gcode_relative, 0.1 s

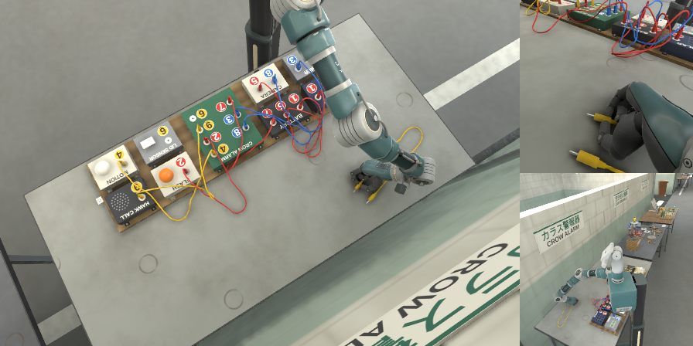R 452 -372 -15, -14 -49 -86, -96 28 0, 0, tips 18 35 106, 19 56 108, 6 44 70, -10 40 62, -21 40 56. Base. Camera 262 -749 1187, -11 21 -97, 89 45 0

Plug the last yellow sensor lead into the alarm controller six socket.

G91 G1 X0.0 Y0.1 Z3.1
M100 (thumb) -1.0 -3.0 2.0
M100 (index) -1.0 2.0 2.1
M100 (middle) 0.0 0.0 -1.8
M100 (ring) 0.0 0.0 -1.0
